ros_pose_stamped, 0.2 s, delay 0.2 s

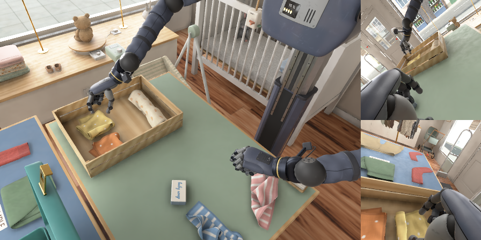R 640 -392 914, 28 15 -95, 87 -45 19, 26, tips 15 18 124, 15 75 125, 6 43 75, -10 40 67, -22 39 60. L 410 123 918, 9 -36 -93, -23 90 -37, 30, tips 15 -15 125, 15 -78 126, 6 -43 74, -10 -40 66, -22 -39 59. Base. Camera 872 328 1604, -46 -51 -72, -76 65 3
right_pose: {position: {x: 0.6399, y: -0.3918, z: 0.9139}, orientation: {x: 0.837, y: 0.523, z: 0.162, w: 0.011}}
right_gripper: {position: 0.0262}
right_thumb: {thumb_x: 0.0151, thumb_y: 0.0181, thumb_z: 0.1238}
right_index: {index_x: 0.0153, index_y: 0.0752, index_z: 0.1251}
right_middle: {middle_x: 0.0062, middle_y: 0.0434, middle_z: 0.0747}
right_ring: {ring_x: -0.0097, ring_y: 0.0402, ring_z: 0.0665}
right_little: {little_x: -0.0215, little_y: 0.0387, little_z: 0.0599}
left_pose: {position: {x: 0.4104, y: 0.1226, z: 0.9179}, orientation: {x: -0.125, y: 0.974, z: -0.188, w: 0.024}}
left_gripper: {position: 0.0303}
left_thumb: {thumb_x: 0.0149, thumb_y: -0.0153, thumb_z: 0.1245}
left_index: {index_x: 0.0152, index_y: -0.0782, index_z: 0.1257}
left_middle: {middle_x: 0.0061, middle_y: -0.0431, middle_z: 0.0740}
left_ring: {ring_x: -0.0102, ring_y: -0.0404, ring_z: 0.0662}
left_little: {little_x: -0.0218, little_y: -0.0389, little_z: 0.0592}
base: {forward: 0.0000, left: 0.0000, turn_left: 0.000}

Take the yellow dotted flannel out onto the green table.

right_pose: {position: {x: 0.6462, y: -0.3904, z: 0.9039}, orientation: {x: 0.884, y: 0.419, z: 0.207, w: -0.005}}
right_thumb: {thumb_x: 0.0153, thumb_y: 0.0180, thumb_z: 0.1238}
right_index: {index_x: 0.0153, index_y: 0.0752, index_z: 0.1250}
right_middle: {middle_x: 0.0062, middle_y: 0.0434, middle_z: 0.0748}
right_ring: {ring_x: -0.0098, ring_y: 0.0395, ring_z: 0.0659}
right_little: {little_x: -0.0213, little_y: 0.0387, little_z: 0.0600}
left_pose: {position: {x: 0.4104, y: 0.1225, z: 0.9180}, orientation: {x: -0.125, y: 0.974, z: -0.188, w: 0.024}}
left_gripper: {position: 0.0304}
left_thumb: {thumb_x: 0.0149, thumb_y: -0.0145, thumb_z: 0.1242}
left_index: {index_x: 0.0152, index_y: -0.0784, index_z: 0.1257}
left_middle: {middle_x: 0.0061, middle_y: -0.0437, middle_z: 0.0737}
left_ring: {ring_x: -0.0102, ring_y: -0.0404, ring_z: 0.0660}
left_little: {little_x: -0.0212, little_y: -0.0389, little_z: 0.0589}
base: {forward: -0.0001, left: 0.0000, turn_left: 0.000}
